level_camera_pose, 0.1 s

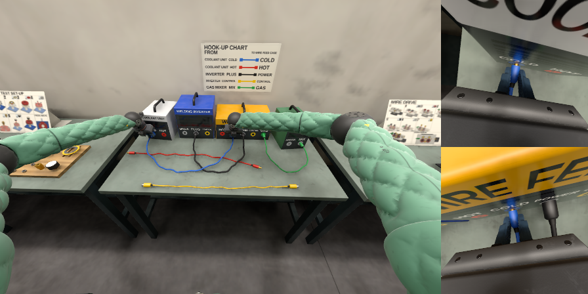R 86 615 838, 1 87 50, 100 0 -3, 17. L -476 617 840, 6 87 49, 99 0 -13, 16. Base. Head 3 40. Camera 1473, 0 65 76, 100 0 0
R521654459501587550600500497017 L381654460506587549599500487016 B500500500 E500500

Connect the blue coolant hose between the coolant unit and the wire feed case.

R522654461501586551600500498000 L382654462506586550599500487000
